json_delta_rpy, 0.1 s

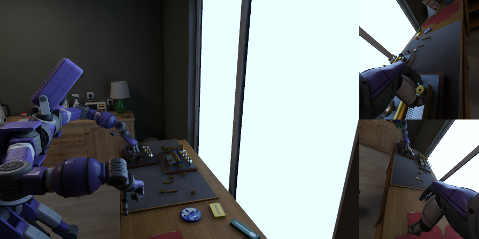R 471 -430 205, 0 0 -100, 54 84 0, 47, tips 15 4 124, 15 89 126, 7 43 74, -10 40 66. L 505 321 83, 3 1 -100, -71 71 -1, 30, tips 15 -24 125, 24 -69 125, 6 -69 125, -10 -40 65. Base. Camera 456 -1191 748, 25 93 -27, 97 -26 0

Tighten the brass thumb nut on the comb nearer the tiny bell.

{"left": {"rotation": {"roll": -0.2, "pitch": 0.6, "yaw": 6.4}}}
